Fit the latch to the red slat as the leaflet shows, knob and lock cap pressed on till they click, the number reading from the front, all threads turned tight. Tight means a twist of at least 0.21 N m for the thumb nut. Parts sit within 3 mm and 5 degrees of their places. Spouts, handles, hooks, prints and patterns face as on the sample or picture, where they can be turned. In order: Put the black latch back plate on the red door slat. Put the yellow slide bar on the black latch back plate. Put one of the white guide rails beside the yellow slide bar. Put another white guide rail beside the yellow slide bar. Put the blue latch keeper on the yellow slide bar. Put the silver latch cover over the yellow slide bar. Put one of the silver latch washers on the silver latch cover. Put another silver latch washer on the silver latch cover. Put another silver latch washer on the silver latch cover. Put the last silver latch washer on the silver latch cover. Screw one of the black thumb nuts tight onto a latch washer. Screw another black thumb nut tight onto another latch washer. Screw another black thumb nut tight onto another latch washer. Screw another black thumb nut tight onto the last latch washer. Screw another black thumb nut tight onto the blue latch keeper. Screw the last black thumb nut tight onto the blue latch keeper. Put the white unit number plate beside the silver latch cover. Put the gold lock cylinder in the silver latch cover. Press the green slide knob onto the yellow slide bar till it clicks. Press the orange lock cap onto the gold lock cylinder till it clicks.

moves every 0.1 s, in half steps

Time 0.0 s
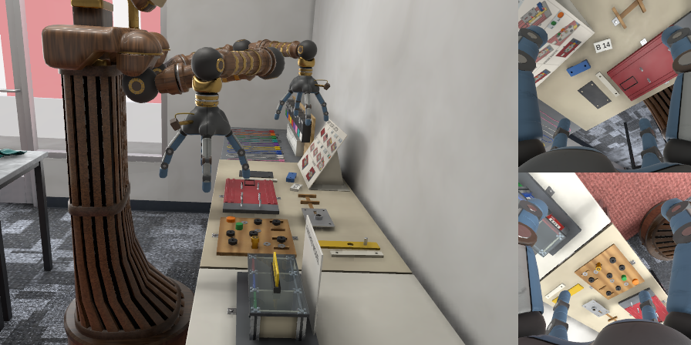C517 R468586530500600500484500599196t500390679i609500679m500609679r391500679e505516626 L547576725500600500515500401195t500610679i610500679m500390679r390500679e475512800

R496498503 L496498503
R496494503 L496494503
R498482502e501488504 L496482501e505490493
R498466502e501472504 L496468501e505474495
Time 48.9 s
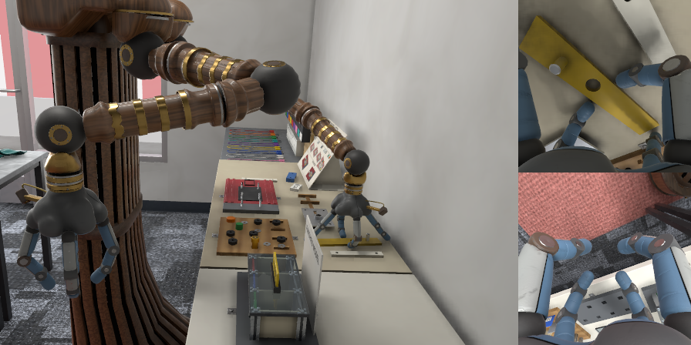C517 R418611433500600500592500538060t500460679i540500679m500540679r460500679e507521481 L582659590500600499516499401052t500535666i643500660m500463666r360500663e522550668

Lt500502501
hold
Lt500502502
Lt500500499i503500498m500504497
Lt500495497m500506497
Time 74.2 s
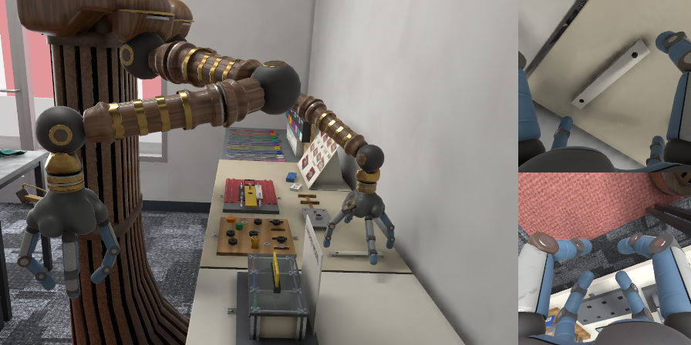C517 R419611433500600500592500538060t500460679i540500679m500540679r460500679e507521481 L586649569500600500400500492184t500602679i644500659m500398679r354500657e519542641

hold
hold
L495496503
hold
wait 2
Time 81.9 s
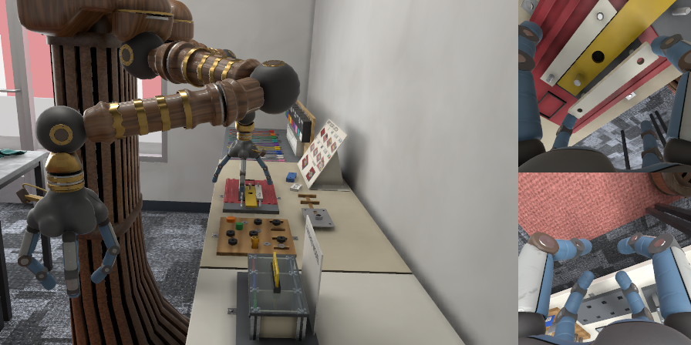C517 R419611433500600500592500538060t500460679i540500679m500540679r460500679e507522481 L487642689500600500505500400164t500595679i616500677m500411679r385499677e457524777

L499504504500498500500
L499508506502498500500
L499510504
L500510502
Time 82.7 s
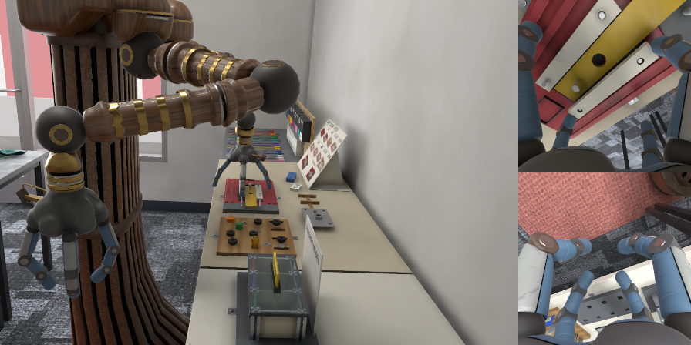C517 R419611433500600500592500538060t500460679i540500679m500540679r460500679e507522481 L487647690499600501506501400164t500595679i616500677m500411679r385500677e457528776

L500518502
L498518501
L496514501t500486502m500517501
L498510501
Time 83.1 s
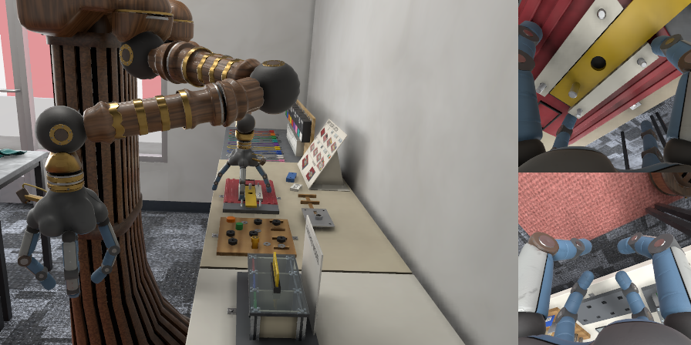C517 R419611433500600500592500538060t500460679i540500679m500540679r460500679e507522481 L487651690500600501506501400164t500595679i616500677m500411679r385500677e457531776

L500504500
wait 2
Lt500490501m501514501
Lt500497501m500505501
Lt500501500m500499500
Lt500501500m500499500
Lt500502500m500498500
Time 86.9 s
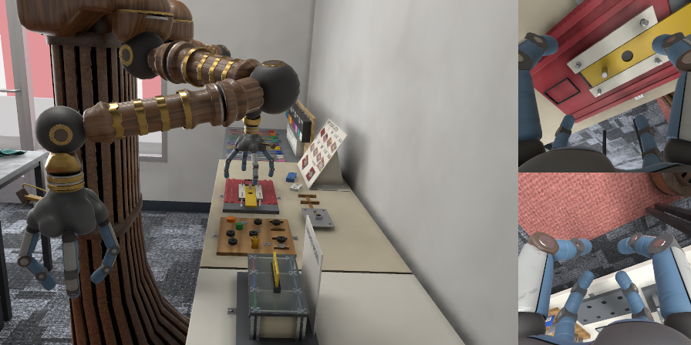C517 R419611433500600500592500538060t500460679i540500679m500540679r460500679e507522481 L495636700500600500532500405171t500596679i594500679m500405679r405500679e448520780

L561502584500436500500t500495500i488500500m500511500r511500500
L563504584500434500500t500494500i488500500m500511500r511500500
L562504582502432499500t500492500i488500500m500511500r511500500e474522506
L560502579502430499500t500492500i488500500m500511500r512500500e476528504
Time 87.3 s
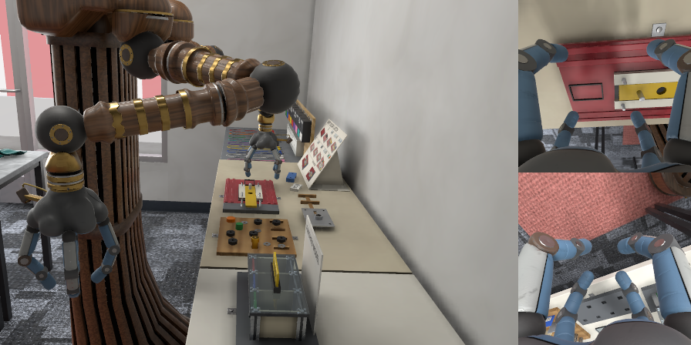C517 R419611433500600500592500538060t500460679i540500679m500540679r460500679e507522481 L510637718499600500574501433149t500588679i579500679m500419679r419500679e441522782

L560502579500430498500t500491500i488500500m500511500r512500500
L560502581500430498500t500491500i488500500m500511500r512500500
L558504581502430499500t500491500i488500500m500512500r512500500
L560504581502430499500t500491500i488500500m500512500r512500500
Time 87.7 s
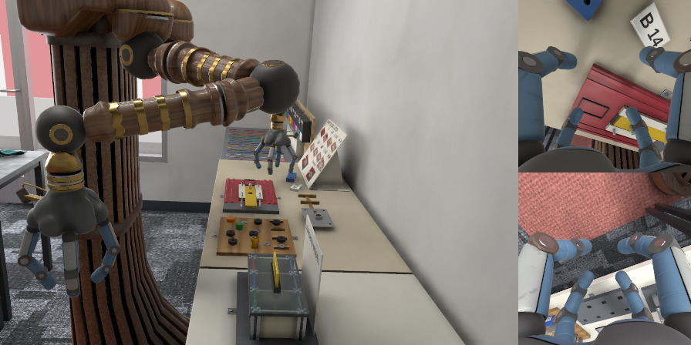C517 R419611433500600500592500538060t500460679i540500679m500540679r460500679e507522481 L523638736499600500598501482124t500576679i564500679m500432679r434500679e439527782

L562502580502432499500t500491500i488500500m500512500r512500500
L562502580502434499500t500489500i489500500m500513500r512500500
L559506577502440499500t500488500i495500500m500506500r505500500
L554512570500448498500t500488500i496500500m500506500r506500500
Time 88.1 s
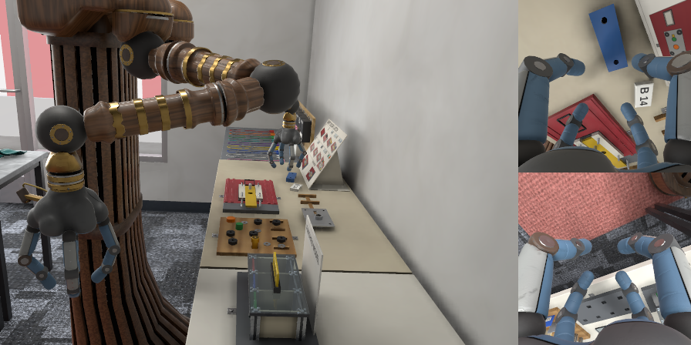C517 R419611433500600500592500538060t500460679i540500679m500540679r460500679e507522481 L537639754499600499595501532097t500563679i552500679m500446679r447500679e443532780

L543520556500458498500t500487500m500504500
L529528540502470499500t500495499i491500498m500510498r509500498
L515532522502480499500t500483495i474500491m500527491r526500491
L504528507503488497500t500496499i497500499m500503499r503500499
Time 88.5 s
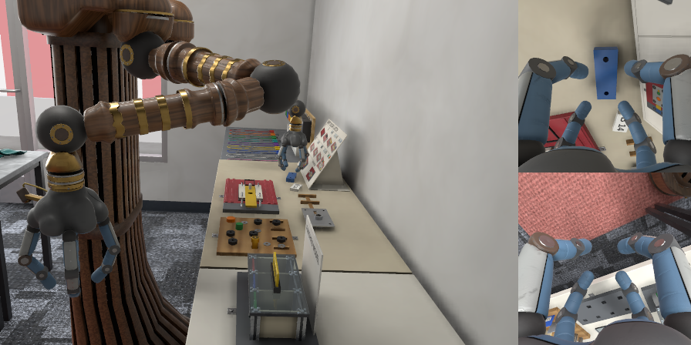C517 R419611433500600500592500538060t500460679i540500679m500540679r460500679e507522481 L544645764499600499583502556071t500550678i541500676m500459677r458500676e448537778

L498518500t500500501i509500502m500492502r492500502
hold
L498498500500500500500i508500502r492500502
hold
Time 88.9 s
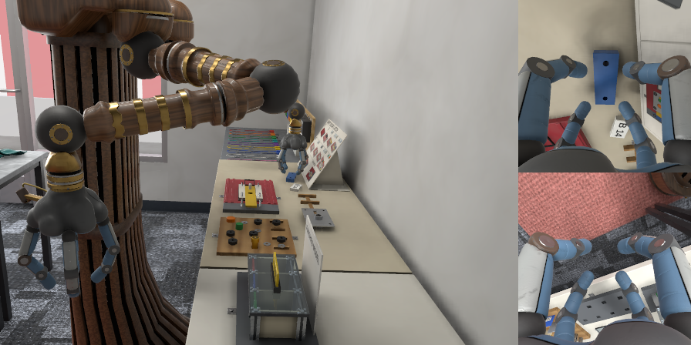C517 R419611433500600500592500538060t500460679i540500679m500540679r460500679e507522481 L544647764500600500582500558078t500549679i549500678m500452678r451500678e448538778

hold
hold
hold
L499504498502502499500
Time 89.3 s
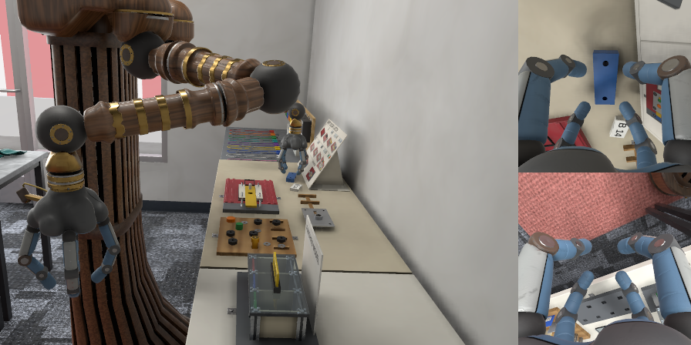C517 R419611433500600500592500538060t500460679i540500679m500540679r460500679e507522481 L544647764500600500582500558079t500549679i549500679m500451679r450500679e448538778

L501510496
L501518496500502500500
L498520500
L498520500
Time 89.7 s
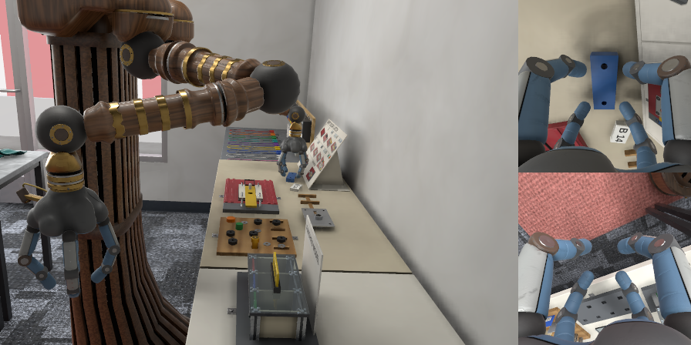C517 R419611433500600500592500538060t500460679i540500679m500540679r460500679e507522481 L545651763500600500583500556079t500549679i549500679m500451679r450500679e449540777

L498516500
L496512499
L496506499
L498502500
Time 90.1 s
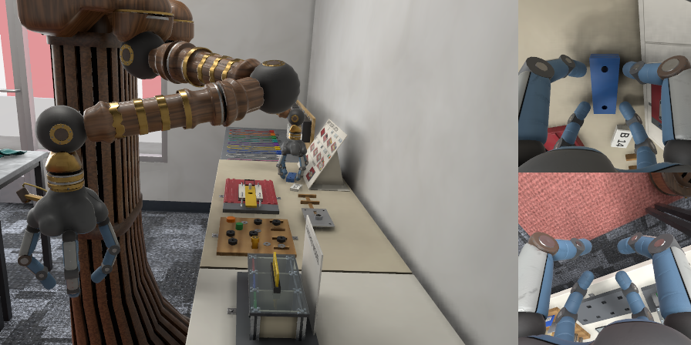C517 R419611433500600500592500538060t500460679i540500679m500540679r460500679e507522481 L545654763500600500583500556079t500549679i549500679m500451679r450500679e450542776

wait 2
Lt500497500i498500500m500502500r502500500
Lt500495500i496500500m500504500r505500500
Lt500495500m500504500
Lt500495500i496500500m500504500r505500500
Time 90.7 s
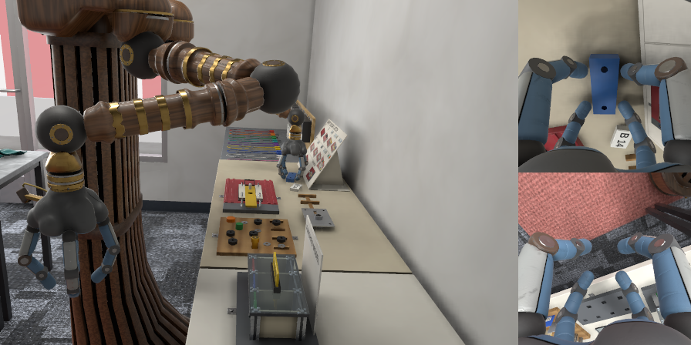C517 R419611433500600500592500538060t500460679i540500679m500540679r460500679e507522481 L545654763500600500583500556071t500545679i546500678m500454679r454500679e450542776

Lt500495500i496500500m500504500r505500500
Lt500495500i496500500m500504500r505500500
Lt500495500i496500500m500504500r505500500
Lt500501500i496500500m500504500r505500500
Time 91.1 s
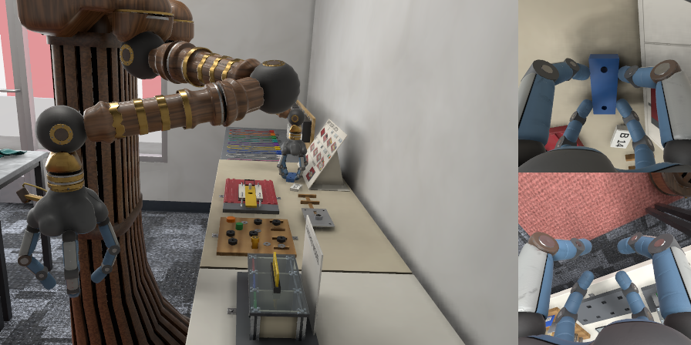C517 R419611433500600500592500538060t500460679i540500679m500540679r460500679e507522481 L545654763500600500583500556062t500539679i542500679m500458679r459500679e450542776

Lt500501500i501500500m501500500r505500500
Lt500494498i494500498m500507498r506500498
Lt500488496i486500495m500514495r514499494
Lt500484494i479500492m499521492r520499491
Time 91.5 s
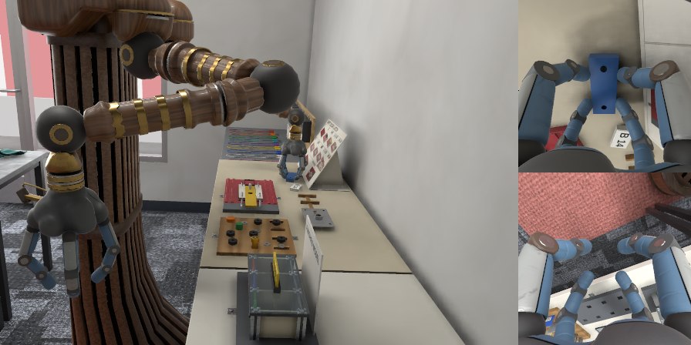C517 R419611433500600500592500538060t500460679i540500679m500540679r460500679e507522481 L545654763500600500583500556056t500537678i540499678m501461678r463501678e450542776

L498496500t500487495i481502492
L498482500i482505492m496516493r516496493
L497468497i483507493r514494493
L493460488500504500500m495515493e492486506
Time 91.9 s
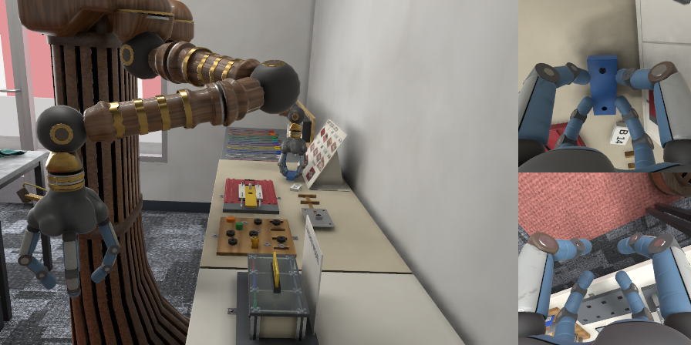C517 R419611433500600500592500538060t500460679i540500679m500540679r460500679e507522481 L545651763500600500583500556051t500535678i537496677m503464677r466504677e449540777

L486458474500510500500i484508493r514493493
L479462453500516500500
L472470433500522500500t500489495i484509493m494515494r514492494
L464480416500526500500
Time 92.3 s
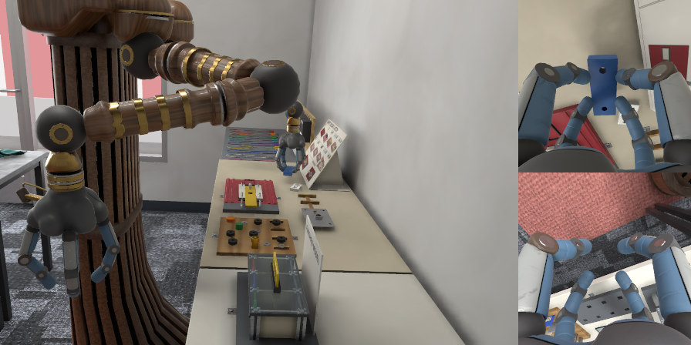C517 R419611433500600500592500538060t500460679i540500679m500540679r460500679e507522481 L541643753501600501589499546051t500535678i537496677m503464677r466503677e446536779

L459482409500528500500i483510493m493515494r514491494
L456486404498530501500
L457488402498534501500
L458488405498534501500i483511493m492515494r514490494
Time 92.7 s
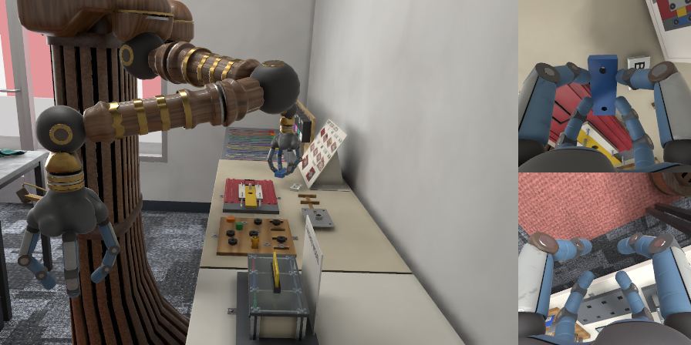C517 R419611433500600500592500538060t500460679i540500679m500540679r460500679e507522481 L532640732501600501597499524051t500535678i538497677m503464677r466503677e446533779

L458486407500534502500e518502494
L458486405500536502500i483512493r514489494e527498492
L458488405498536501500e534496490
L458488405498536501500i483513492m491515493e538500487
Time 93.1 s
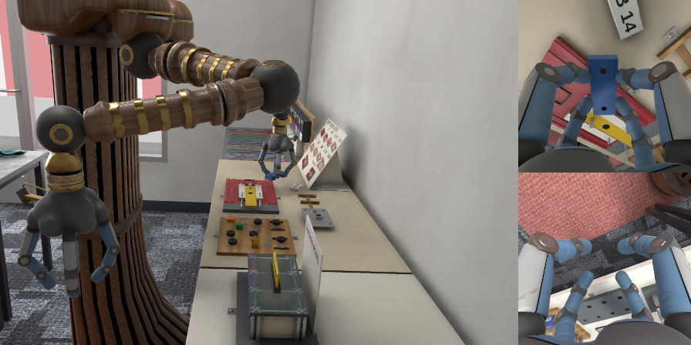C517 R419611433500600500592500538060t500460679i540500679m500540679r460500679e507522481 L524638714500600501600500501052t500535678i538497677m503464677r466502677e451532778

L458488405500538500500
L458486407500536500500
L458486407498536501500i483513492m489515493r514488494
L458488405498534501500
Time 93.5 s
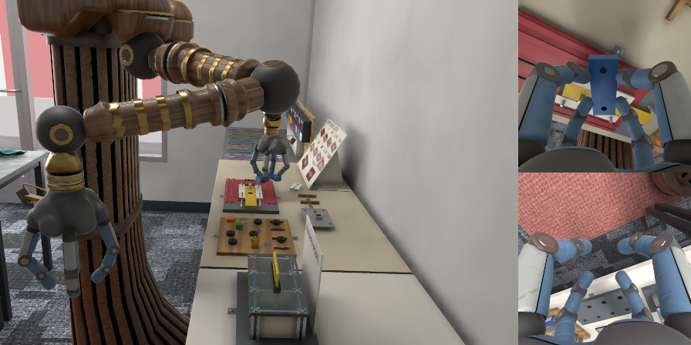C517 R419611433500600500592500538060t500460679i540500679m500540679r460500679e507522481 L514635690500600500595500469052t500535678i538498677m503464677r466502677e461532774

L458488405500534502500
L456488404500534502500
L458488407500532500500
L459492411498528500500
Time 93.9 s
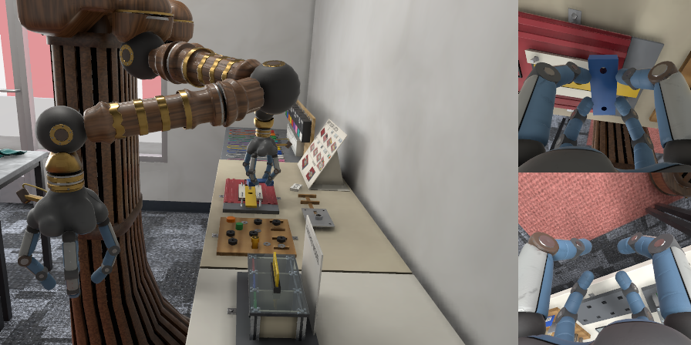C517 R419611433500600500592500538060t500460679i540500679m500540679r460500679e507522481 L505633669500600501584500446052t500535678i538498677m503464677r466502677e477534765

L463498420498524501500m488515493
L471510437500518502500
L478520457500514500500e532532463
L487528478498510500500
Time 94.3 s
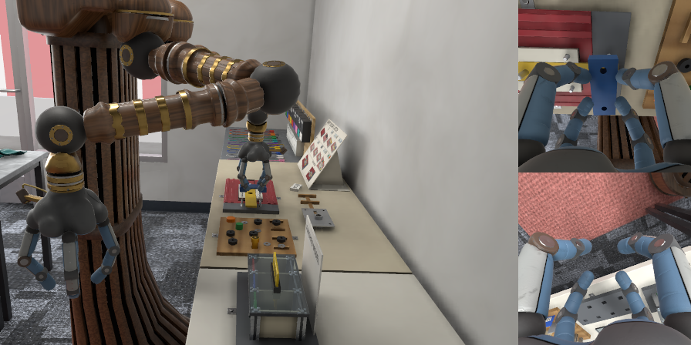C517 R419611433500600500592500538060t500460679i540500679m500540679r460500679e507522481 L499635654500600501575501434052t500535678i538498677m503464677r466502677e488540754

L494528492498506500500
L498516501t501488494m487515493r515487493
hold
L498498501r514487494
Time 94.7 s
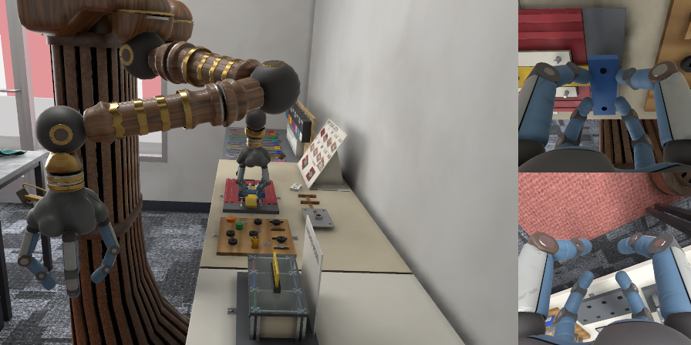C517 R419611433500600500592500538060t500460679i540500679m500540679r460500679e507522481 L498639653500600500573500432052t500535678i538497677m502464677r465502677e489543753

hold
L498500501
L500504502
L500508502
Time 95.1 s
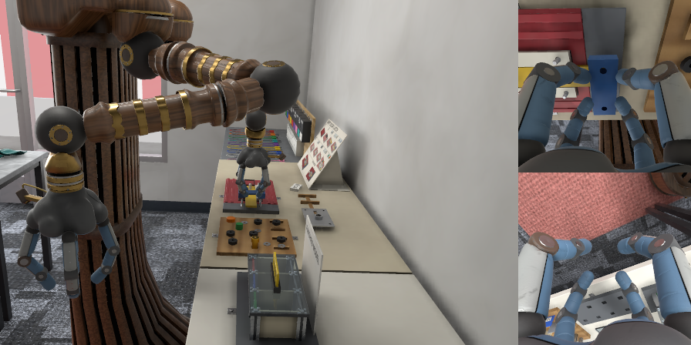C517 R419611433500600500592500538060t500460679i540500679m500540679r460500679e507522481 L498640653500600500573500432052t500535677i537497677m502464677r465502677e489543753

L498508501
L498508501
L500512502
L500518502
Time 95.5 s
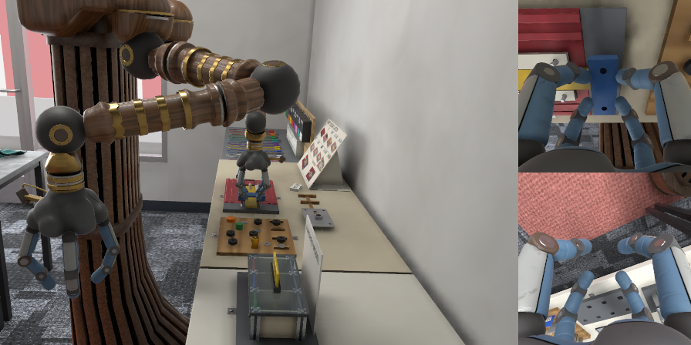C517 R419611433500600500592500538060t500460679i540500679m500540679r460500679e507522481 L499643653500600500573500432052t500535677i537497677m502464677r465502677e488544753

L498520501
L498520501
L498518501
L498518501
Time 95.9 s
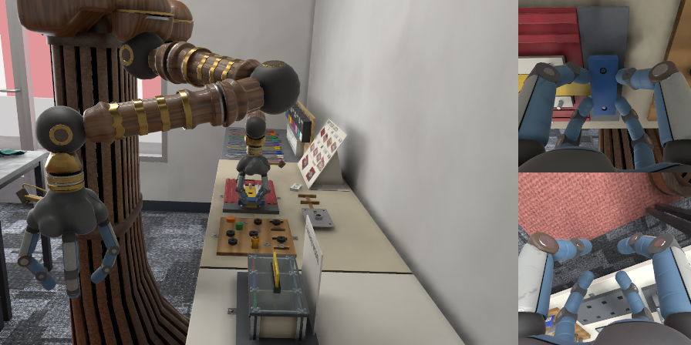C517 R419611433500600500592500538060t500460679i540500679m500540679r460500679e507522481 L498648653500600500573500432052t500535677i537497677m502464677r465502677e488547752

L498514501
L498508501
L498502501
L498500501498502500500
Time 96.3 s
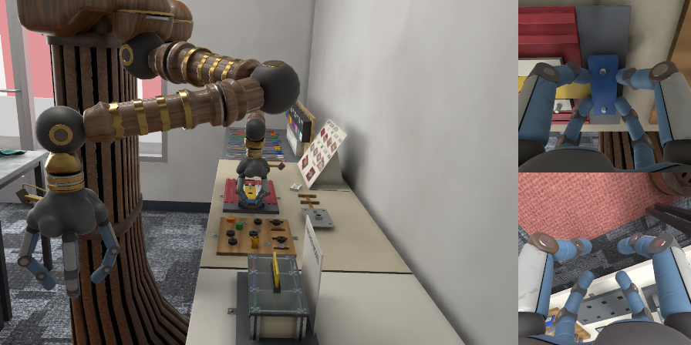C517 R419611433500600500592500538060t500460679i540500679m500540679r460500679e507522481 L498649653500600500573500432052t500535677i537497677m502464677r465502677e488548752

hold
hold
Lt500491496i488505495m496512495r511496495
Lt500497499i496504499m497504499r504497499
Lt500501500i501500500m500499500r499500500
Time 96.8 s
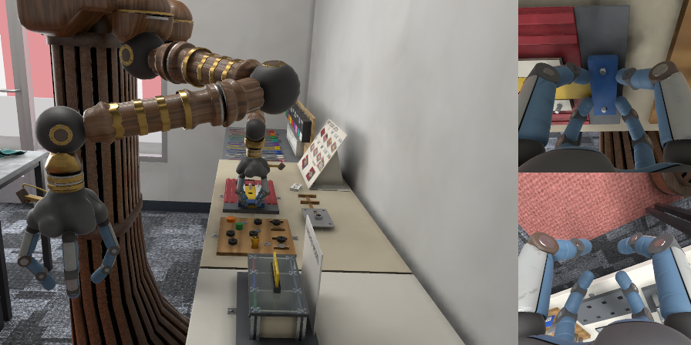C517 R419611433500600500592500538060t500460679i540500679m500540679r460500679e507522481 L498649653500600500573500431052t500535677i537497677m503464677r465503677e488548752

Lt500501500i501501500r498499500
Lt500502500i502501500m499498500r498499500
Lt500502500i502501500m499497500r497499500
Lt500506500i507502501m498493501r492498501
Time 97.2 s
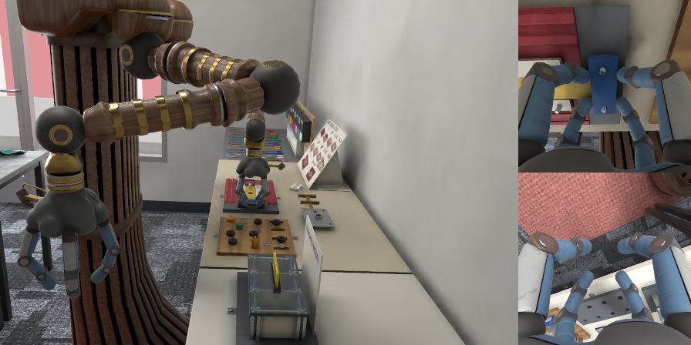C517 R419611433500600500592500538060t500460679i540500679m500540679r460500679e507522481 L498649653500600500573500431057t500539678i539496677m503462677r463503678e488548752

Lt500511500i513503501m497487501r489498500
Li513503502m497485502r490498501
Lt500505501i505502501m497486502
Lm499496501
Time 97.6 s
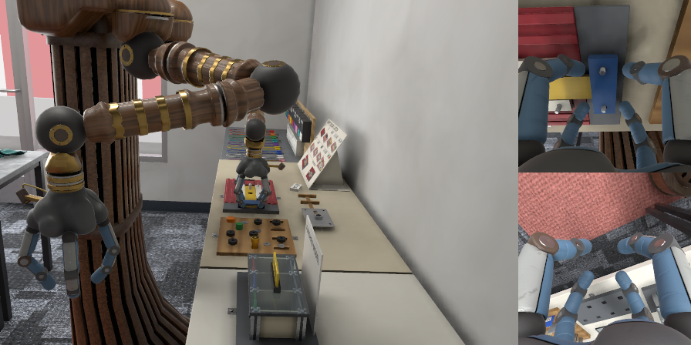C517 R419611433500600500592500538060t500460679i540500679m500540679r460500679e507522481 L498649653500600500573500431082t500549678i552500679m500447679r452501679e488548752

Lm500502500
L498492501i499500500m501504500
L498484501
L499478504
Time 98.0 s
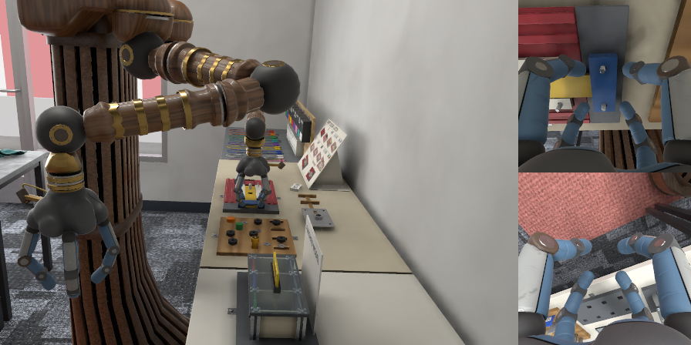C517 R419611433500600500592500538060t500460679i540500679m500540679r460500679e507522481 L498648653500600499573500431080t500549679i550500679m500449679r451501679e488547752

L499478504m500501500
L498482501
hold
hold
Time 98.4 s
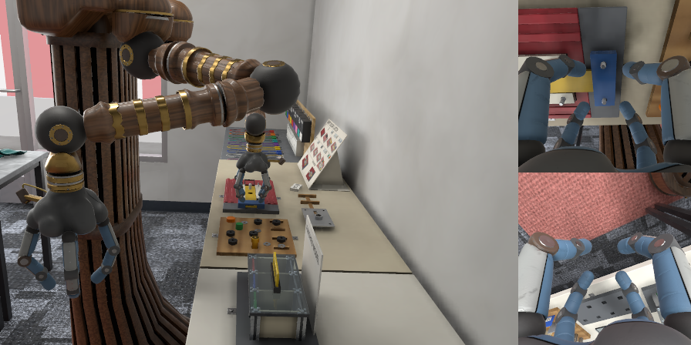C517 R419611433500600500592500538060t500460679i540500679m500540679r460500679e507522481 L498644653500600499573499431079t500549679i550500679m500450679r451501679e488545753

hold
L504486499t500494500i495500500m500505500r505499500
L511474497t500488500i489500500m500511500r511499500
L527472492t500488500i488500500m500512500r512500500
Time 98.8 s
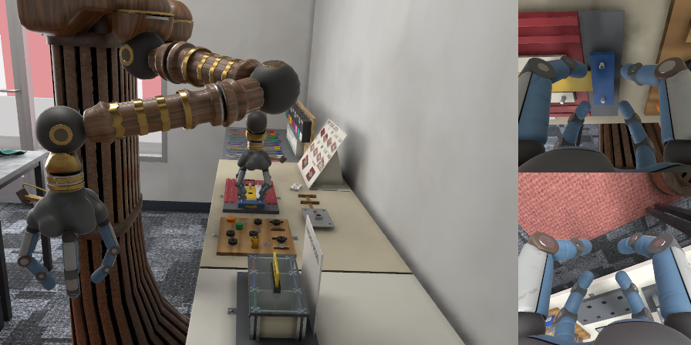C517 R419611433500600500592500538060t500460679i540500679m500540679r460500679e507522481 L500641652500600499573499431069t500543679i546500679m500455679r455500679e489544753

L545476485t500494500i489500500m500511500r506500500
L566482478500498500500t500496500i495500500m500505500r505500500
L582490471t500496498i496500498m500504498r505500498
L595494467t500487495i485500493m500516493r518500493
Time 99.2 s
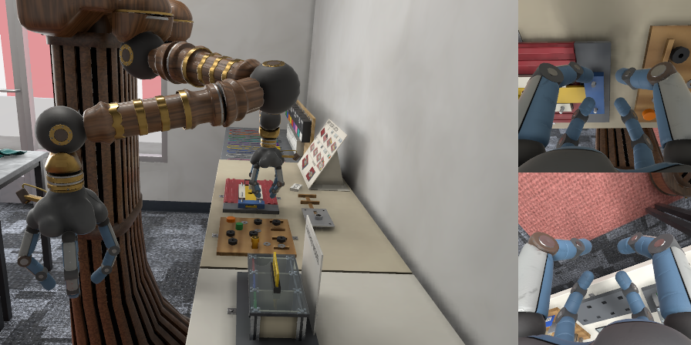C517 R419611433500600500592500538060t500460679i540500679m500540679r460500679e507522481 L514638647500600500574500432051t500535679i536500678m500464679r464500679e496541747

L602494466t500498499i497500499m500503499r503500499e541500451
L604494465t500494497i489500496m500511496r510500496e543500445
L602496464500498498500t500507503i507500504m500492504r492500504e544498441
L600496466e540502440
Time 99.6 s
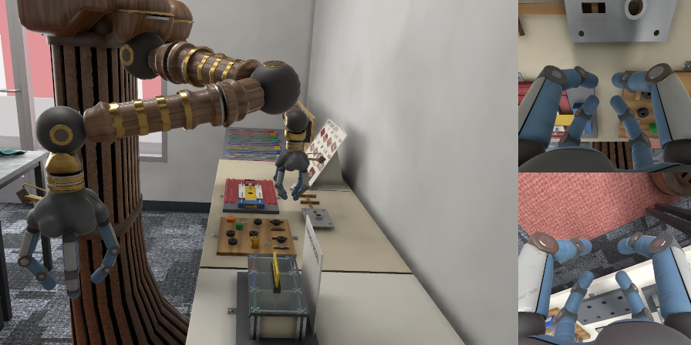C517 R419611433500600500592500538060t500460679i540500679m500540679r460500679e507522481 L537637639499600500574501433036t500529676i527500675m500473675r473500675e506540735

L597498467t500506503e538500440
L586502470m500497501e533502444
L572508475
L551518484
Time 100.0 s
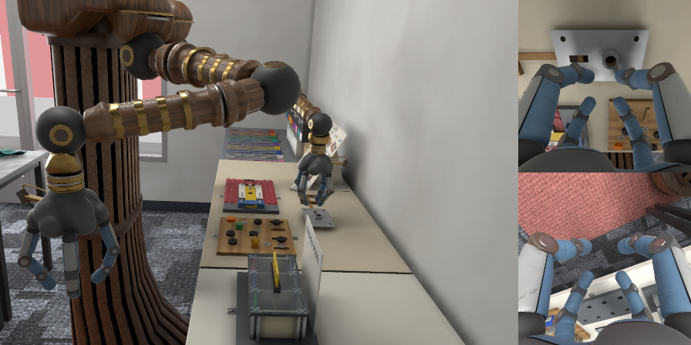C517 R419611433500600500592500538060t500460679i540500679m500540679r460500679e507522481 L557638632499600500574501433050t500535679i534500679m500466679r465500679e513540723

L534526490
L516528496
L506526501
L500516502
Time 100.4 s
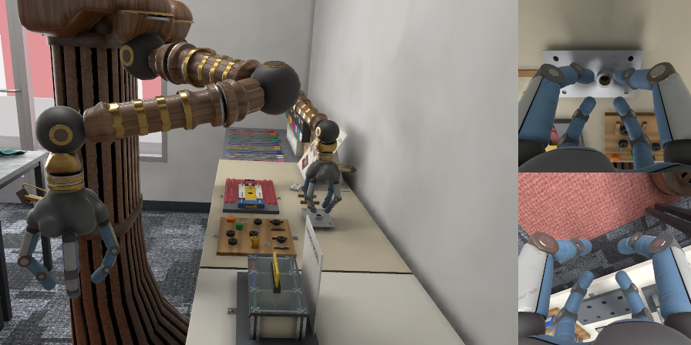C517 R419611433500600500592500538060t500460679i540500679m500540679r460500679e507522481 L562644630500600500574500433050t500535679i534500679m500466679r465500679e514543718

hold
hold
hold
L496504501
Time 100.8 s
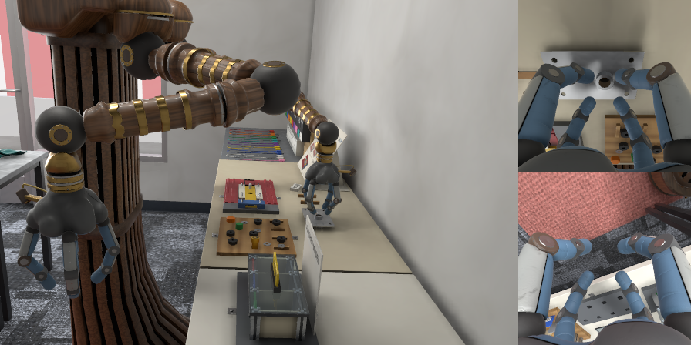C517 R419611433500600500592500538060t500460679i540500679m500540679r460500679e507522481 L562644630500600500574500433050t500535679i534500679m500466679r465500679e514544718

L496512501
L498518501
L500520502
L497518503500498500500
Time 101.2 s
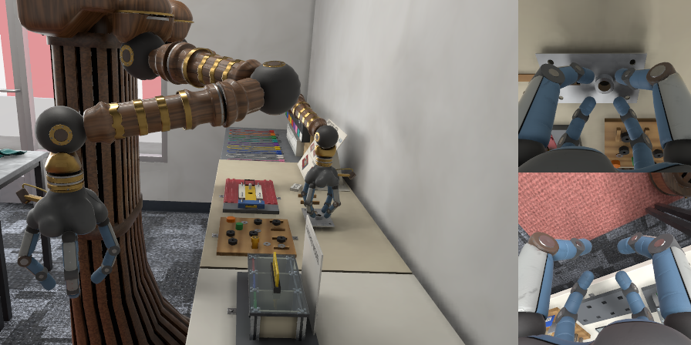C517 R419611433500600500592500538060t500460679i540500679m500540679r460500679e507522481 L562648630500600500574500433050t500535679i534500679m500466679r465500679e514546717

L497514503
L498510501
L498508501
hold
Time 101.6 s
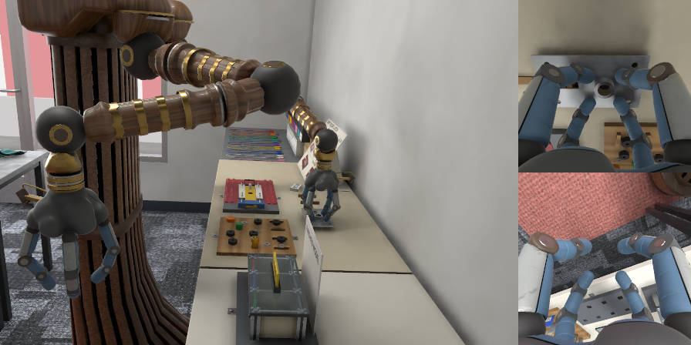C517 R419611433500600500592500538060t500460679i540500679m500540679r460500679e507522481 L562651630500600500575500433050t500535679i534500679m500466679r465500679e514547717

hold
hold
Lt500495500i495500500m500505500r505500500
hold
Lt500495500i495500500m500505500r505500500
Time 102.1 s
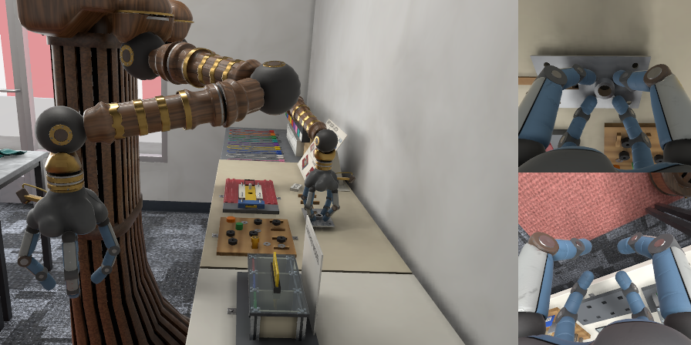C517 R419611433500600500592500538060t500460679i540500679m500540679r460500679e507522481 L562651630500600500575500433041t500530679i531500679m500469679r469500679e514547717

Lt500495500i495500500m500505500r505500500
Lt500495500i495500500m500505500r505500500
Lt500495500i495500500m500505500r505500500
Lt500495500i495500500m500505500r505500500
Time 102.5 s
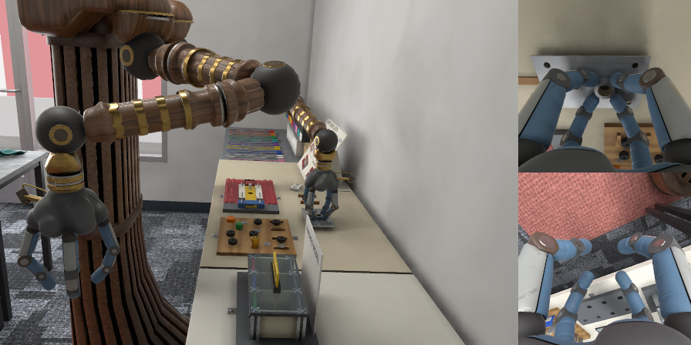C517 R419611433500600500592500538060t500460679i540500679m500540679r460500679e507522481 L562651630500600500575500433031t500525679i526500679m500475679r475500679e514547717

Lt500500499i495500500m500505500r505500500
Lt500501500i500500499m500501500r506500500
Lt500495498i494500497m500506497r506500497
Lt500488495i485500492m500514492r514500492
Lt500484492i478500488m500521488r520500487
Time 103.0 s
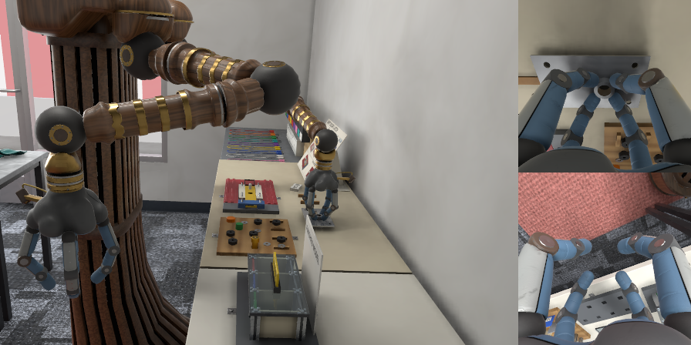C517 R419611433500600500592500538060t500460679i540500679m500540679r460500679e507522481 L562651630500600500575500433027t500524679i524500679m500477679r478500679e514547717

L498496501t500488494i482500491m500517491r516500491
L498488501
L498482501
L498478501i482501491r515500492
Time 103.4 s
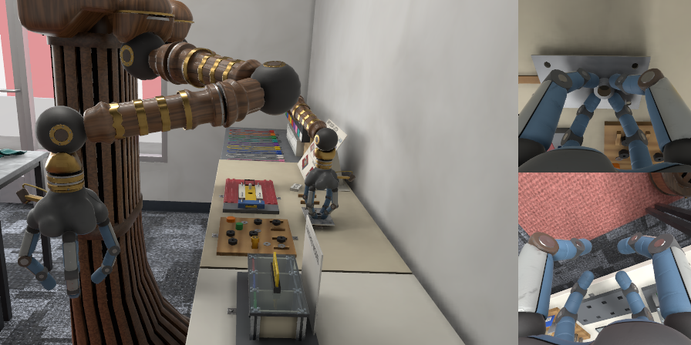C517 R419611433500600500592500538060t500460679i540500679m500540679r460500679e507522481 L562650630500600500575500433026t500523678i524499679m500477678r478500678e514546717

L497476503
L495476505t500488494i481501490m500517491r516500491
L489474510t500486493i479501488m500519489r518500490
L479472517t500484492i476501487m500522488r520500489
